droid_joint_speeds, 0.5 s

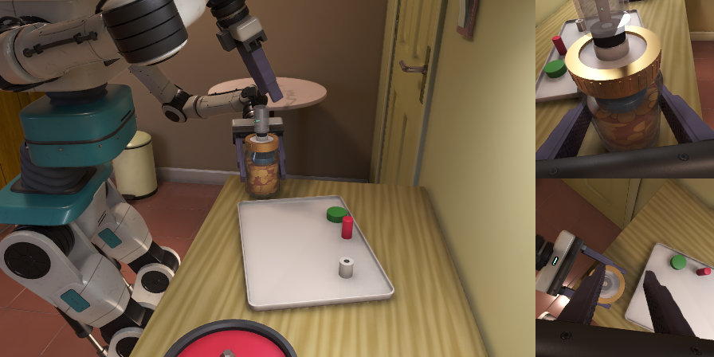R joints 103 34 -81 114 -95 87 59, 474 -65 250, 41 17 -90, 38 -93 0, 52. L joints 27 21 -36 97 80 -63 128, 456 -55 49, 8 -88 -47, -100 -9 0, 83. Torso joints 313. Camera 451 -967 481, 2 90 -44, 100 -2 -1

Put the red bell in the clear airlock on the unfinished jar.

[-0.19, 0.34, -0.11, -0.27, -0.18, -0.19, -0.39, 0.72, 0.00, 0.00, 0.00, 0.00, 0.00, 0.00, 0.00, 0.36, -0.001]
